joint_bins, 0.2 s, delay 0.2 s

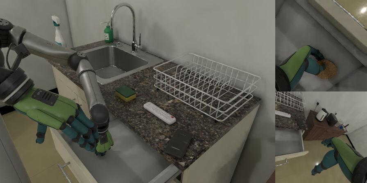R joints 97 68 -75 111 77 -79 38, 536 -310 409, 0 0 -100, 100 9 0, 96, tips 15 -12 123, 21 106 124, 4 106 125, -13 107 122, -28 104 102. L joints 65 10 -93 71 70 -82 10, 476 22 25, -40 55 -73, -43 60 68, 14, tips 15 -33 124, 23 -62 125, 6 -61 124, -10 -42 57, -22 -41 51. Camera 715 -627 738, -7 84 -53, 100 8 0

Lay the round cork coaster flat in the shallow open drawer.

128 128 128 128 128 128 128 255 128 128 128 128 128 128 128 128 128 128 128 128 128 128 128 126 133 131 136 123 140 130 88 128 132 128 128 124 128 128 123 128 128 129 132 128 128 130
